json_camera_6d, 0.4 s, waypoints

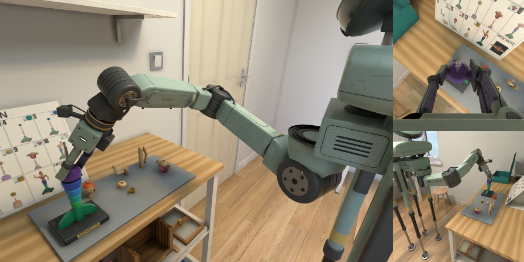R -311 88 556, -61 72 33, 5 -39 92, 48. Base. Camera 498, 5 -92 -39
{"arm": {"position": [-0.311, 0.088, 0.556], "rotation": [-0.791, -0.578, -0.200, 0.048, -0.385, 0.921], "gripper": 0.048}, "base": [0.000, 0.000, 0.000]}

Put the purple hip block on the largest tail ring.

{"arm": {"position": [-0.311, 0.093, 0.559], "rotation": [-0.795, -0.573, -0.200, 0.048, -0.388, 0.920], "gripper": 0.064}, "base": [0.000, 0.000, 0.000]}
